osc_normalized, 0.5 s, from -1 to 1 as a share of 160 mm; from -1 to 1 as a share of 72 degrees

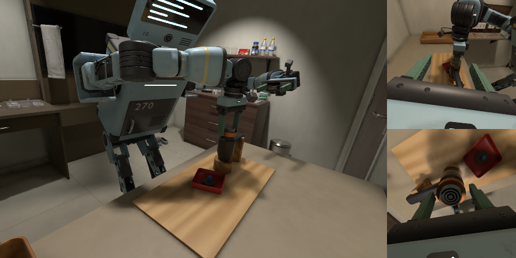R 534 44 170, 1 1 -100, -2 -100 -1, 74. L 566 244 315, 0 -98 -19, -99 3 -16, 84. Base. Camera 890 -497 375, -66 68 -32, 69 72 9

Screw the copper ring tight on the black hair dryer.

[0.000, 0.003, -0.014, -0.009, 0.002, 0.586, -0.35, 0.000, 0.000, 0.000, 0.000, 0.000, 0.000, -0.53, 0.000, 0.000, 0.000]
